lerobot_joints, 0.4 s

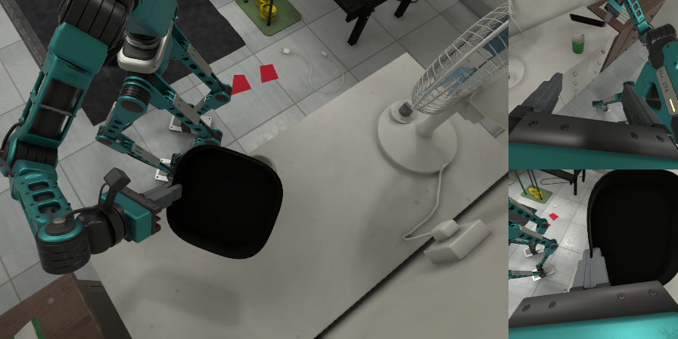R joints -38 45 76 105 -64 107 -85, 232 -477 147, 47 65 -59, 88 -35 32, 3. L joints 91 36 -41 100 -55 89 -17, 360 52 401, -13 -79 -60, -99 15 2, 94. Torso joints 136. Camera 377 -630 754, 0 35 -94, 99 16 6
{"right_j1.pos": -37.7, "right_j2.pos": 45.4, "right_j3.pos": 76.3, "right_j4.pos": 105.2, "right_j5.pos": -63.5, "right_j6.pos": 106.9, "right_j7.pos": -85.3, "right_grip.pos": 3, "left_j1.pos": 91.1, "left_j2.pos": 35.7, "left_j3.pos": -41.2, "left_j4.pos": 100.2, "left_j5.pos": -54.6, "left_j6.pos": 88.6, "left_j7.pos": -17.4, "left_grip.pos": 100, "t1.pos": 136.1}

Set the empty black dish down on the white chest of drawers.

{"right_j1.pos": -40.2, "right_j2.pos": 43.5, "right_j3.pos": 76.8, "right_j4.pos": 107.8, "right_j5.pos": -78.8, "right_j6.pos": 102.2, "right_j7.pos": -89.9, "right_grip.pos": 0, "left_j1.pos": 91.1, "left_j2.pos": 35.8, "left_j3.pos": -41.1, "left_j4.pos": 100.3, "left_j5.pos": -54.6, "left_j6.pos": 88.6, "left_j7.pos": -17.4, "left_grip.pos": 100, "t1.pos": 136.1}
